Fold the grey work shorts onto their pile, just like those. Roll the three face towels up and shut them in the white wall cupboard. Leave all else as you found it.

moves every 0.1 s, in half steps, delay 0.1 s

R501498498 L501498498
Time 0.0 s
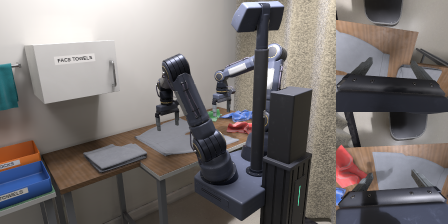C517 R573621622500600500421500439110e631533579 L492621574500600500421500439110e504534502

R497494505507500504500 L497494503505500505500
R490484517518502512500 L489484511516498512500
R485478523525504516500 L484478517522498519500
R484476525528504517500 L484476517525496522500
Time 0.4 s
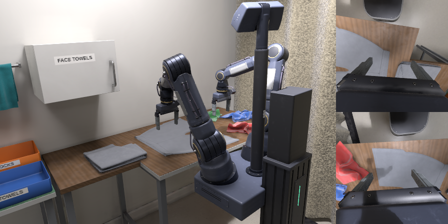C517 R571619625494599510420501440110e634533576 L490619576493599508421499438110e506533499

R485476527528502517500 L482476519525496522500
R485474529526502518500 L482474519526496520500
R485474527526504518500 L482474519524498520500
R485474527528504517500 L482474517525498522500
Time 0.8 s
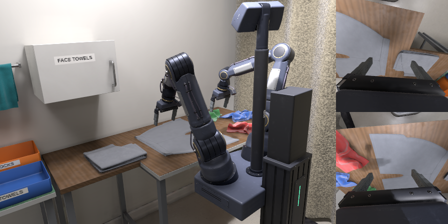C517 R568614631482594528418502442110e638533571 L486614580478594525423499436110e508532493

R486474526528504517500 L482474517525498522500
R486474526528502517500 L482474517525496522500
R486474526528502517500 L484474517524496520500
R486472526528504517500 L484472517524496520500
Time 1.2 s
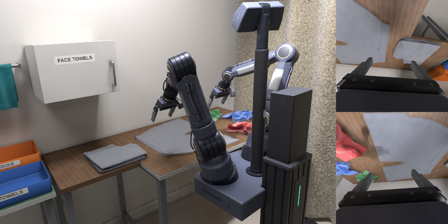C517 R565609637471584546417503444110e642533568 L482609584463584540425498434110e510532488

R486470525528504517500 L484472517524498520500
R486472525528504517500 L484472517525498522500
R486472525528504517500 L484472517524498520500
R488472524528502517500 L483470515524496520500
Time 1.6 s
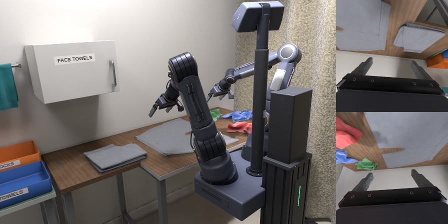C517 R561604643464569562415502447110e643533566 L478603588450569552426498432110e511531486

R488470524528502517500 L483470515525496522500
R488470524528504517500 L486470516525498522500
R488470524528504517500 L484470517524498520500
R488470524528504517500 L483470515524496520500
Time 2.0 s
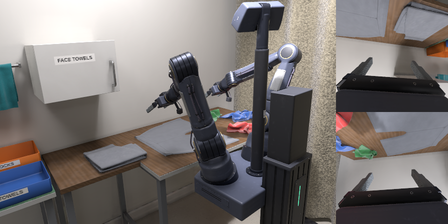C517 R559598648458551575414502450110e642533566 L475598592440552561428499431110e511531486

R488468524528502517500 L483468515525496522500
R488468524528502517500 L485470514525498522500
R490474515521502515500 L491476511519498516500
L497486503510498508500
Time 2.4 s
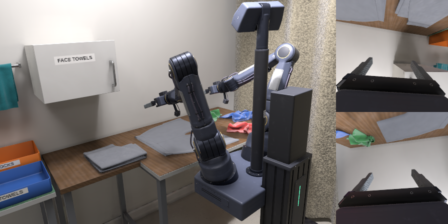C517 R556592653454533583413500451110e640533569 L472592595433533566430500429110e511531490

hold
hold
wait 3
R501496498
hold
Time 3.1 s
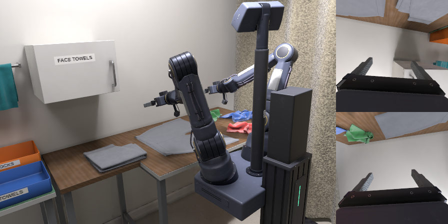C517 R556592653454531583413500451110e640533569 L472592595432531567430500429110e511531490

L501498496
hold
hold
R501496498
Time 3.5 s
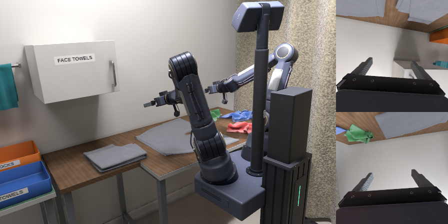C517 R556592653454531583413500451110e640533569 L472592595432531567430500429110e511531490

R501488498e500490500 L502488499e500490500
R501472498e500474500 L501472498e500474500
R501456498e502460499 L501456498e501460498
R501446498e503456495 L501446498e502456493
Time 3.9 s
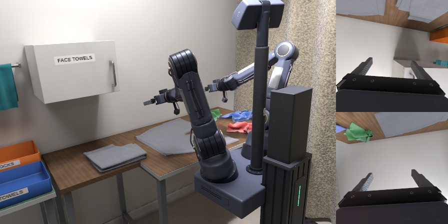C517 R556587653454531583413500451110e640529568 L472587595432531567430500429110e511527489

R501448498e503456495 L501446498e500456494
R501452498e501458498 L501452498e499458496
R499456498e500458500 L499456498e500458500
R501458498e501458502 L499458498e500458500
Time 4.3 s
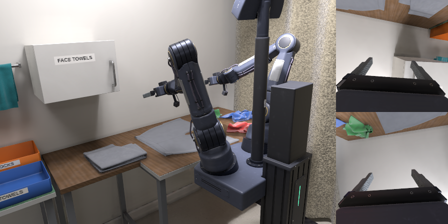C517 R556576653454531583413500451110e641520568 L472577595432531566430500429110e511518489

R501464498e497456505 L501464498e499456504
R501476498e495464505 L501476498e500464508
Re495482505 Le500482506
hold
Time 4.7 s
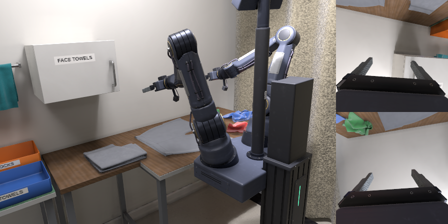C517 R556572653454531583413500451110e640513569 L472572595432531567430500429110e511511490

hold
R501496498
hold
B502498500
B509491500
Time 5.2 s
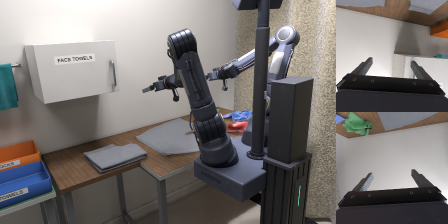C517 R556572653454531583413500451110e640513569 L472572595432531567430500429110e511511490

B519481500
B530471500
B537464499
B543459499
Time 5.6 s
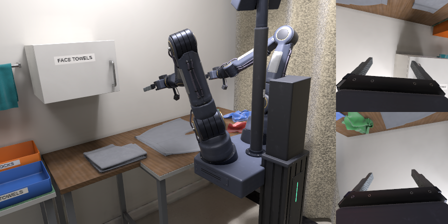C517 R558571665454531583413500451110e642513584 L473571607432531567430500429110e513511505

B546456500
B546455500
B544457499
B538463499
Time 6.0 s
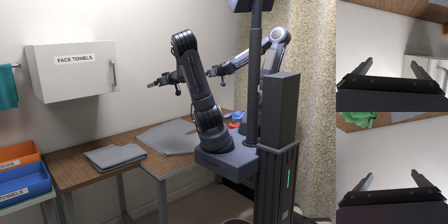C517 R561572691454531583413500451110e645513610 L476572633432531567430500429110e516511531

B530471500
B522479500
B512489500
hold
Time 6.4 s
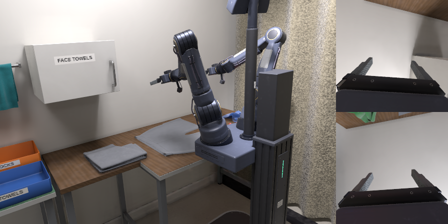C517 R563572707454531583413500452110e647513623 L479572650432531567430500429110e517511544

hold
hold
hold
hold
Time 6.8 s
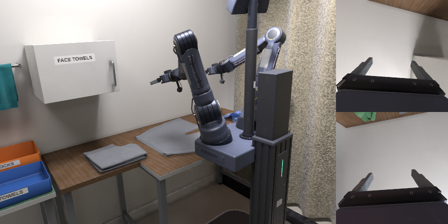C517 R563572707454531583413500452110e647513623 L478571649432531567430500429110e517511544

hold
hold
R473520514495498495460 L482520496495502495460
R445544534488498493460 L464544497489504491460
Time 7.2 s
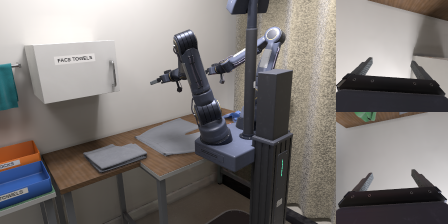C517 R563572707454531583413500452110e645513625 L478572650433531567430500429110e517511545

R429558542483498490460 L452558499486504487460
R432558539485498490500 L456558499486504487500
R437558536485496490500 L460558498484504488460
R442560537485496490500 L460562498484506488460
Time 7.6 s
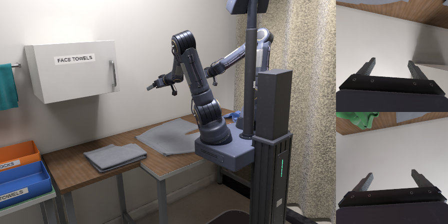C517 R548584716455544578413501450110e629515641 L469584650438544565427499431079e514512550

R445560536485496492500 L463562502487506489500
R445562534483498492500 L465564501487504489500
R448564531483498492460 L466564503486504487500
R450566530485496490460 L466566505484504488500
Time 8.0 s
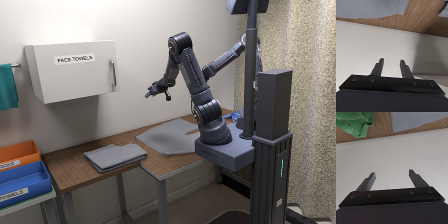C517 R536597724457556571414501448081e615520652 L461597650444555562425499434046e510514558

R454566529485496490472 L469566506487504489500
R456566530485498490500 L471568506487504489500
R458568530485498492500 L471570508486506487500e489522565
R462570529485496492500 L474570509486506487500
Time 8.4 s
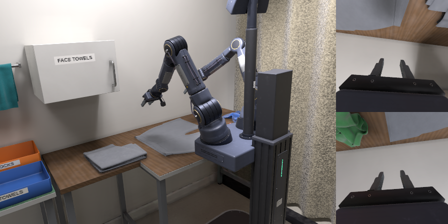C517 R526612730461566564416501446046e603529661 L454612652451566557423498436046e506518569

R466574528483496490500 L476574511484504488500
R468572527483496490500 L476574511484504488500
R470572527485498490500 L479570516487504489500
R472574526485498492500 L481574513487504489500
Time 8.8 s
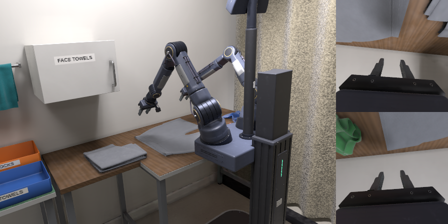C517 R519627737464576554417501444046e597543672 L448627654460576551420499439046e510526589

R471572524485496492500 L481574513487504489500
R476572525485496492500 L483574515487504489500
R480574524490498492500 L484576517490502492500
R482578524495498495500 L484578519495502495500
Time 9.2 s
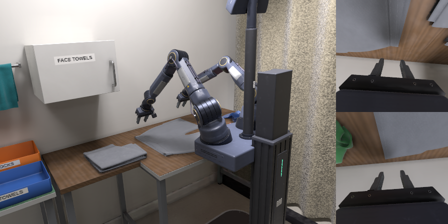C517 R513643742469584545418500442046e591560680 L445643658468583545419500442046e510539605

R481580522 L483580521e457568532
R484576519 L483576521500500500500e457564524
R491548511 L491550513500500500500e473544516
R499516504 Le487520506
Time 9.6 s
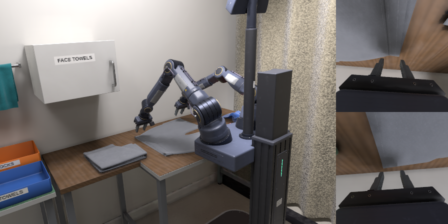C517 R509659747470585543419500442046e585574682 L441659663469585543418500442046e502550610

hold
L501496498
R499502498 L500500500
R495512505 L495512505
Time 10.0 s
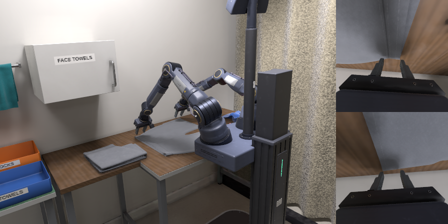C517 R509660747469585544419500442046e585574682 L441660663469585543418500442046e502550609

R491522511 L493524512
R490528515498502501500 L490530517
R490528515 L490528517
R494518510 L494516510
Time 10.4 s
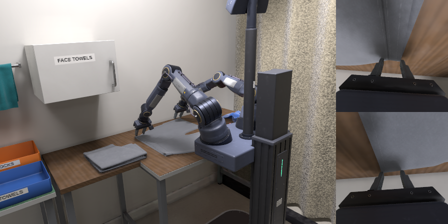C517 R507665750470585543418500442046e582583682 L439665666469585543418500442046e501557613

hold
L501498498
hold
hold
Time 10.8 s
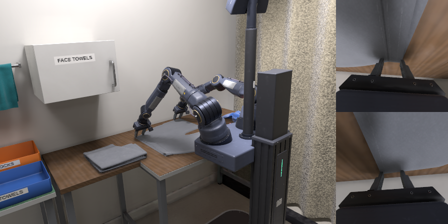C517 R507666751470585543418500443046e582584682 L438666667469585543418500442046e501558613

R501502498 L501502498
R501504498 L501504498
R501506498 L501506498
R501504498 L501506498
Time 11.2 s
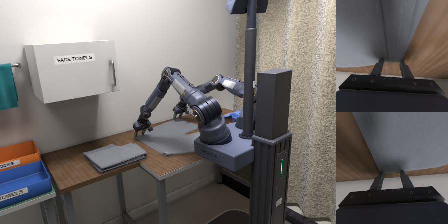C517 R506667751470585543418500443046e582585682 L438667667469585543418500442046e500558613

R501504498 L501506498
R501506498500500500490 L501508498500500500490
R501506498500500500490 L501508498499500498490
R501506498500500500490 L501506498499500498490
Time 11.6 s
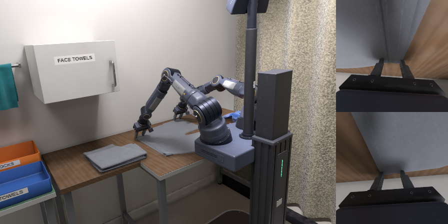C517 R507668751470585543418500443046e581585682 L438668667469584544418500442045e500559613

L501506498499500498490
hold
L501506498500500500509
hold
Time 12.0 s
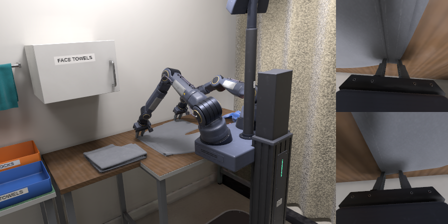C517 R506668751470585544418500443036e581585682 L438668667469585544418500442030e500559613

hold
hold
R501506496498500501503
R501506496498500501493 L501506498499500498490
L501504498499500498490
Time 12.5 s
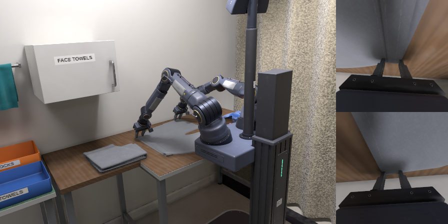C517 R506668751469585544418500443036e581585682 L438668667469584544418500442039e500559613

R501504498500500500491 L503506497499500498490
R503506497500500500490
hold
R501504496498500501503 L501506498498500501503
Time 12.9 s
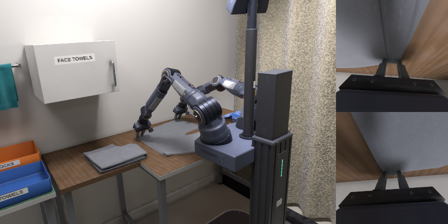C517 R506667751469584544418500443029e581585682 L438668667469584544418500442029e500559613

R501504498498500501493 L501504498498500501494
R503506497499500498490 L501506498499500498490
R503506497499500498490 L501506498499500498490
R501506498500500500490 L501506498499500498490
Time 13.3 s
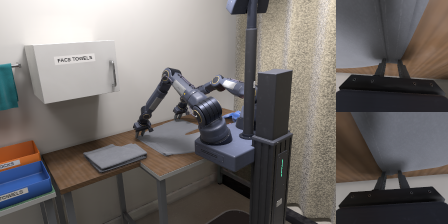C517 R506667751470585544418500443032e581585682 L438668667469585543418500442028e500559613

R503506497498500501500
R503506497 L501504498500500500500
R503506497498500499494 L501504498500500500493
L501506498
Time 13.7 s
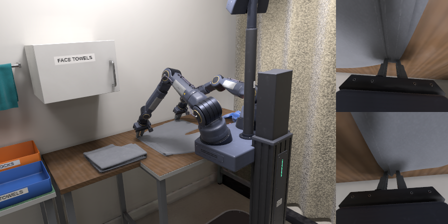C517 R506667751469585543418500443017e581585682 L438668667469585543418500442017e500559613

R503506497500500500492 L501506498500500500492
R503506497500500500492 L501506498500500500492
R501506498500500500495 L501504496
hold
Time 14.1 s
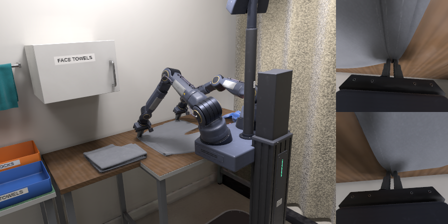C517 R507667751469584544418499443008e582585682 L439668667469584544418500442008e500559613

L501506496
hold
hold
hold
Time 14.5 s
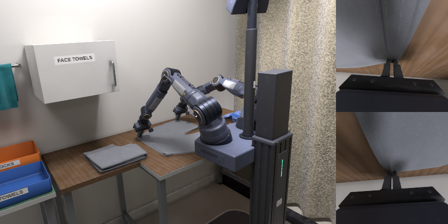C517 R506667751469584544418499443004e581585682 L439668667469584544418500442008e500559613

hold
hold
hold
hold
hold
hold
L501508496
hold
L501506496
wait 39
R503480495499498498500 L501496496
R505454495 L500482494
R505434495502498499500 L500472494500500500495
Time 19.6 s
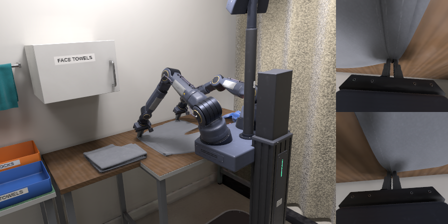C517 R506665751469585543418500442004e582581682 L439667667469585544418500442008e501558613

R508430492 L502466493
R508434490504500501500 L502468493502500501500
R509434487505500503500 L502468493503500503500
R510436485 L504470491503498503500
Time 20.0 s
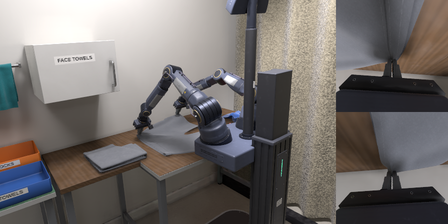C517 R508652749468584545419500442004e586569681 L439661666469584545418501442003e502553611

R514436484503500503500 L504470493503500503500
R516438481505500503500 L506470492503500503500
R517438479 L506470490503500503500
R518440476504500501500e525452487 L508470490505500503500
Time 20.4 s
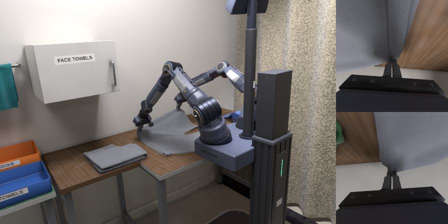C517 R510639745466582547419500442004e591557678 L440655665467582546418500442003e503547607

R518442474 L507472488
R519442472503500503500 L507472488502500501500
R521442470503500503500 L509472487503500503500
R525446468504500501500 L508472485
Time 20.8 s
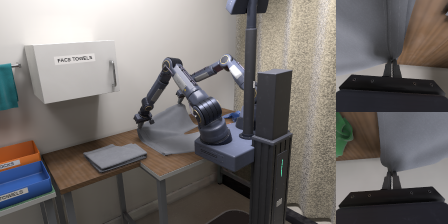C517 R514628740465580548419500442004e597546675 L441649663466581548418500442003e502541602

R526448466504500501500 L508474483503500503500
R527450464 L508474485503500503500e482478463
R527452462502500501500 L510476483505500503500e476478457
R527456462502500501500 L510478483e476482457
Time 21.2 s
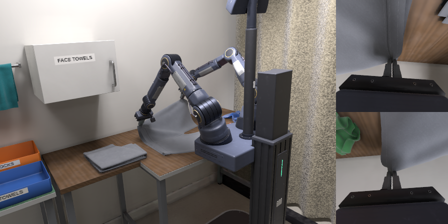C517 R519618733464579550419500442004e603536668 L443644661464579550418500442003e499536594

R529458461505500503500 L512478482502500501500e472484452
R531460461 L512478482502498501500e461490440
R532460456502500501500 L513478480502498501500e455494433
R534464456502500501500 L511478478503500503500e463494442
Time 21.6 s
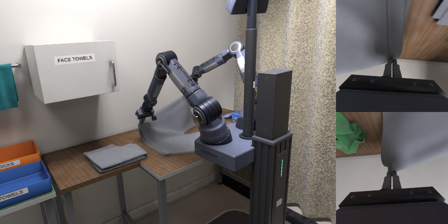C517 R525609725463577552419500442004e610528661 L445639657463577551419500442003e492533582

R535464453504500501500 L511476480e476494451
R535468453504500501500 L514478482505500503500e485494461
R534472458502500501500 L513482480e492494469
R523482471 L509488487502500501500e495496481
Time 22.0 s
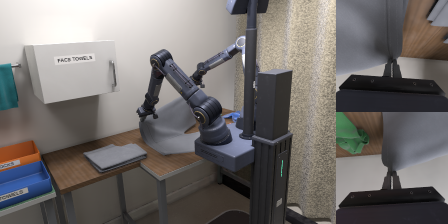C517 R531603716462575554419500442004e617521653 L448635654462575554419500442003e488531572

hold
L499500498
hold
hold
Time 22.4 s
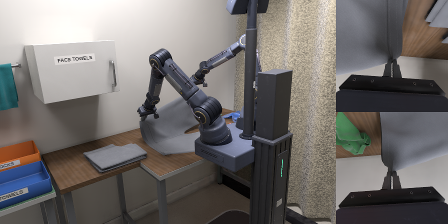C517 R533601713461575554419500442004e618520652 L448634653462575554418500442003e488531571

hold
hold
hold
hold
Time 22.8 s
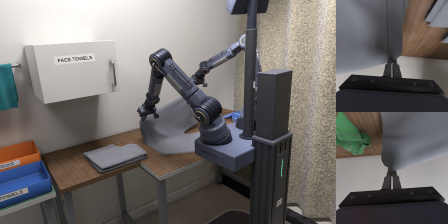C517 R533601713461575554419500442004e618520652 L448634653462575554418500442003e488531571

hold
hold
hold
hold
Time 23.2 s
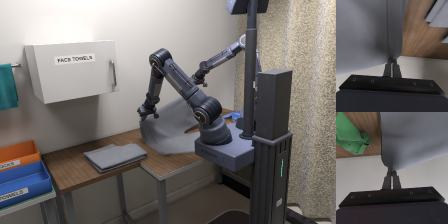C517 R533601713461575554419500442004e618520652 L448634653462575554418500442003e488531571

hold
hold
hold
hold
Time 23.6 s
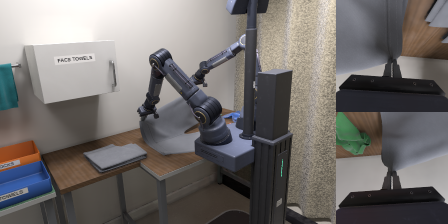C517 R533601713461575554419500442004e618520652 L448634653462575554418500442003e488531571

hold
hold
hold
hold
hold
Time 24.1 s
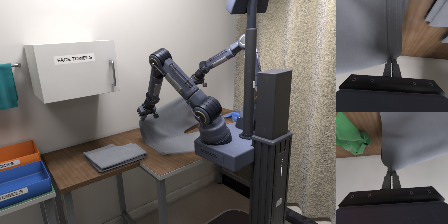C517 R533601713461575554419500442004e618520652 L448634653462575554418500442003e488531571

hold
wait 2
B495500500
B485500500
B471500500
